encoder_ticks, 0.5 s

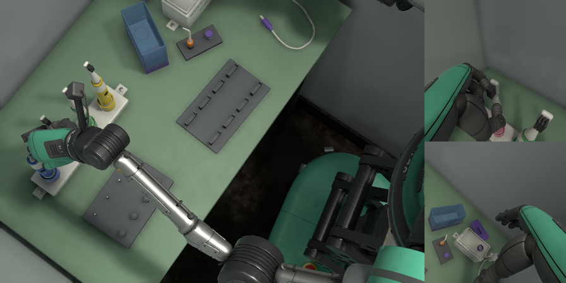R joints 66 27 -21 96 34 -109 22, 573 -224 354, 0 0 -100, 100 0 0, 96, tips 15 -12 123, 21 106 124, 4 106 125, -13 107 122, -28 104 102. L joints 61 13 -26 62 10 -66 73, 753 182 204, 39 -39 -83, -72 -70 -1, 3, tips 18 -33 107, 18 -57 108, 6 -45 63, -10 -43 56, -22 -42 51. Torso joints 285. Base. Camera 344 348 1309, 9 -24 -97, -91 -42 2
2799,2355,1813,3140,2438,809,2302,96,15,-12,123,21,106,124,4,106,125,-13,107,122,-28,104,102,2740,2194,1749,2749,2163,1299,2882,3,18,-33,107,18,-57,108,6,-45,63,-10,-43,56,-22,-42,51,285,0,0,2048

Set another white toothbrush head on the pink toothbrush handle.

2801,2354,1812,3137,2437,810,2302,96,15,-12,123,21,106,124,4,106,125,-13,107,122,-28,104,102,2737,2191,1747,2737,2161,1309,2883,0,18,-41,102,20,-48,103,6,-45,63,-11,-43,56,-21,-42,51,285,0,0,2048
